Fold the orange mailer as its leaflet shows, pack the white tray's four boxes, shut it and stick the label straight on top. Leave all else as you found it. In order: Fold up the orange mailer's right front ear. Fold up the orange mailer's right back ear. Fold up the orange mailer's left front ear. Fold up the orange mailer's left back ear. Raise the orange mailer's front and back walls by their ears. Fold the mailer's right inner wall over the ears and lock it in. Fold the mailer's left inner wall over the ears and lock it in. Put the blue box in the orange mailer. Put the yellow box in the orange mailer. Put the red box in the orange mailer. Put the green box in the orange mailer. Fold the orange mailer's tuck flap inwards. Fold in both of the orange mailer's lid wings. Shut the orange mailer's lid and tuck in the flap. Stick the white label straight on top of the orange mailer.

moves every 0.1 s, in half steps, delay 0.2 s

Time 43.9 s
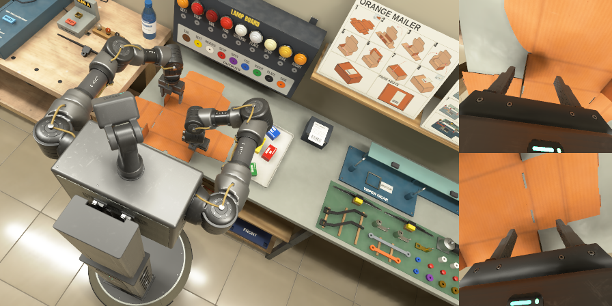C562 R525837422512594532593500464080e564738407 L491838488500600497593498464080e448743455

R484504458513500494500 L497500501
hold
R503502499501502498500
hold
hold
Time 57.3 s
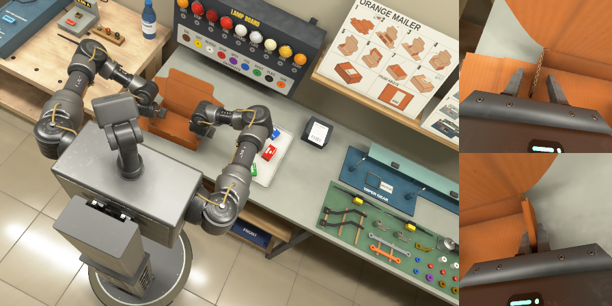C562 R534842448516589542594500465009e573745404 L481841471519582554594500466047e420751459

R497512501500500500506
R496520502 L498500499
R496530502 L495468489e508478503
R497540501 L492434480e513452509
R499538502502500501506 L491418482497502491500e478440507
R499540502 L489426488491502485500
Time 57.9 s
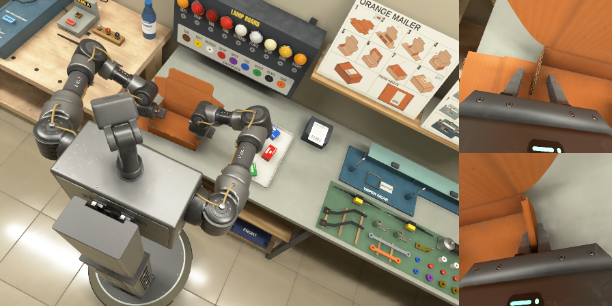C562 R534843447515590541594500466010e572746404 L480834468520581555594500466047e421747460

R499538504 L488454499489500483500
R499532504 L492480504491500489500
R499518504 L499496509493500493500
R502504504 L502498508494500494500
R512500501e503492499 L499496504496500492500
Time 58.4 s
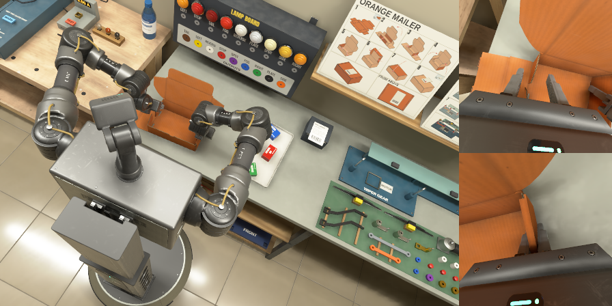C562 R534844447515591539594500466010e572746404 L478824466529582550593488465047e408740460

R525500495e516494494 L496492502496502492500
R542502487 L496492502496502492500
R557504483 L498494503496500492500
R572506478504500498500 L503496502494500494500
R579506475 L501496503494502494500
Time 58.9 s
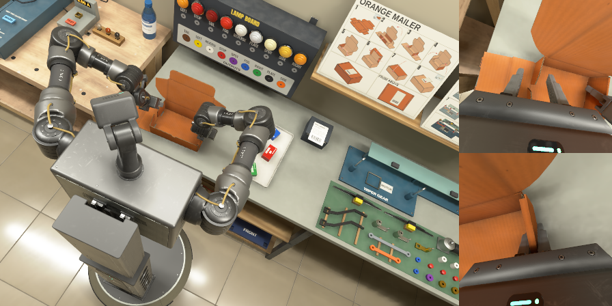C562 R539843445515590541594500465010e579744401 L477822467534582546592481465047e399741459

R576506476 L499496502496502492500
R568506478 L496496502496500492500
R552510484 L496496502496500492500
R541514489504498501500 L495494504494500491500
R525514495507498504500e533504476 L488492507485502478500
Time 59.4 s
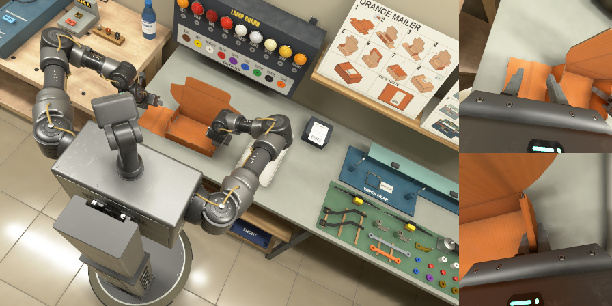C562 R556843439515590541594500465010e593743393 L477821468539582542590474466047e392742457

R513512499511498512500 L478490515475502465500
R507510500515498517500 L458502523474502456500
R504510501516498520500 L446520527478502454500
R504510501516500520500 L445540526483502457500
R504510501514500519500 L453550520488500463500
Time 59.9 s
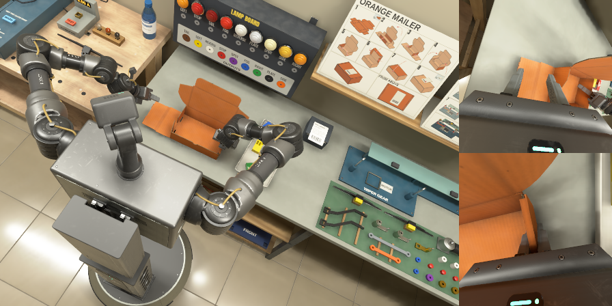C562 R559844438504590544593513465010e603743385 L469821471562573528578444472047e368749445

R504510501513500513500 L484554506494500477500
L521552494498500489500
L549550484e541540518
L554548483e546536521
L544528484e537524517
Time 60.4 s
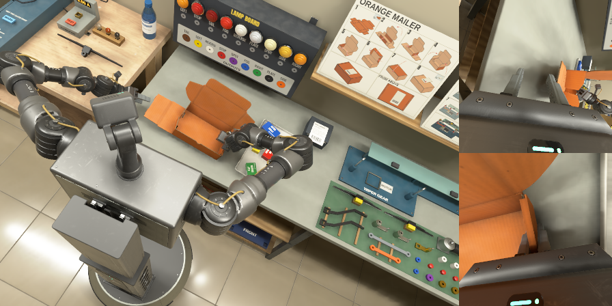C562 R560844438494588547590525465010e608746378 L467832473574563523567430476047e364759440

R502510501506498494500 L534502489
R502510501503498488500 L537468488
R501510503500498478500 L549448484
R501512503498498474500 L565442478
R501512503497498472500 L575450473
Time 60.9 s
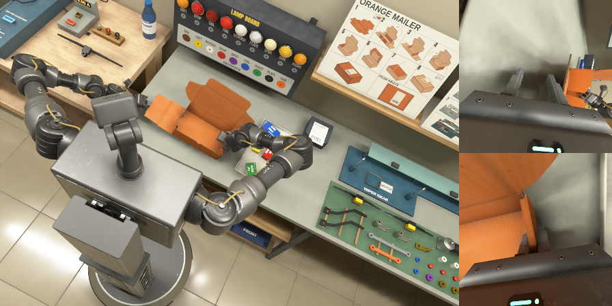C562 R560844438497589546591521465010e606745382 L477833469574563524567430476047e371760444

R502512501498498474500 L586462471
R502512501499498476500 L586478471e572502533
L581492475e572506529
L570500477
L560508482503498502500
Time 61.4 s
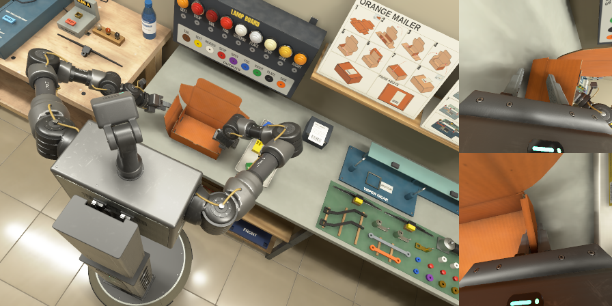C562 R559844438513591540594502465010e596743391 L498824461574563524567430476047e386760452

L549510487508496510500
L538518489512496522500
L524522492512498532500
L515524496513500538500
L508522498512500539500
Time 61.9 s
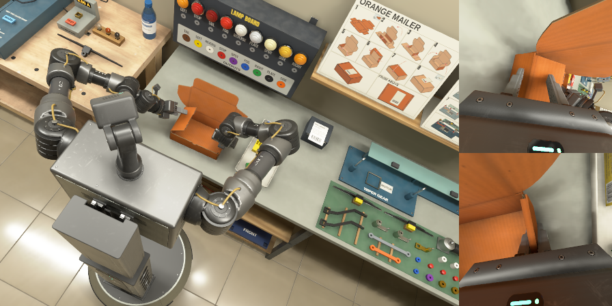C562 R560844438515591540593500464010e595743391 L508826458567568529574438474047e403760456

L506524499514500540500
L504526501514500540500e614466506
L504528501512500539500e618468496
L503528502512500539500
L502530501511500541500
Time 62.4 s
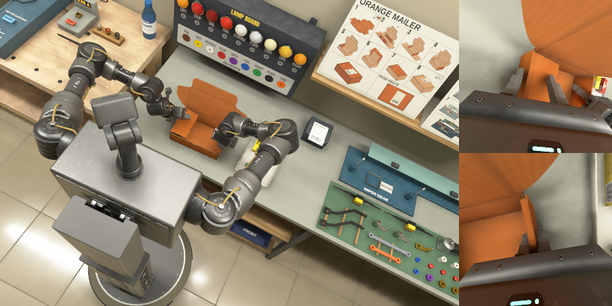C562 R560844438515591540593500464010e595743391 L510831458541583539590471467047e429751458

L497532501511500541500e610484475
L483532503505500532500e575480480
L471536505497500522500e530490491
L472536506
L485532504497500505500
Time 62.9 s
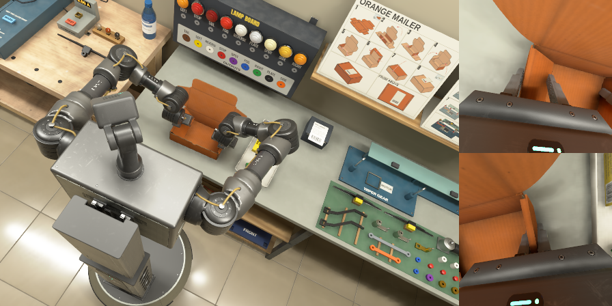C562 R559844438515590540593500464010e595743392 L508838458517588545594499466047e449747454

L496522502
hold
hold
hold
R502512501507498497521 L499502502499500502460
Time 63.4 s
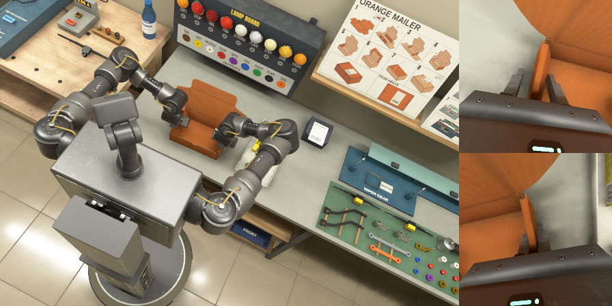C562 R559844438515590540594500465010e595743391 L506842458516589543594500466048e449750454

L501502503499500502460
L501502503500500500460
L498500503500498500460
L493502507502498501500
hold
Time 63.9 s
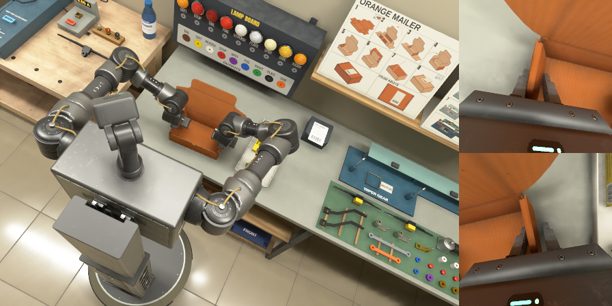C562 R559843438515590540594500465031e595743392 L506842457516589543594499466022e448750454

R503514502
hold
hold
L503512502500498500506
R503512502 L504522501
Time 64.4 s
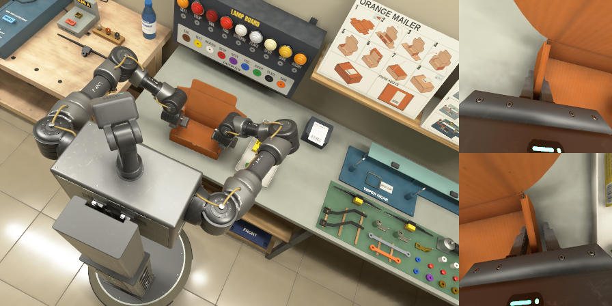C562 R559843438515590540594500465031e595743391 L505842458516589543594500466009e448750454

L504530501
L504538501499498502506
L505540503
L505540503
hold
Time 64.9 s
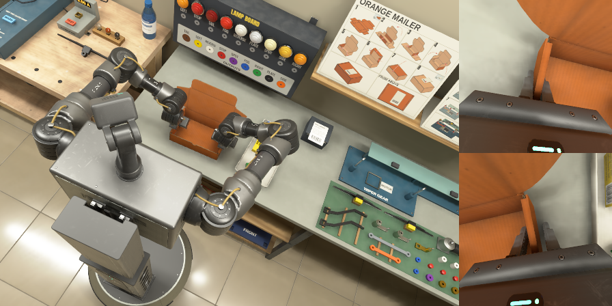C562 R559843438515590541594500465031e595743391 L505844458514590540594501466010e448751454

L506534506
R504506505500500500500 L504504505499500502500
hold
R504504508503500499500 L504504505500500500500
L502504501
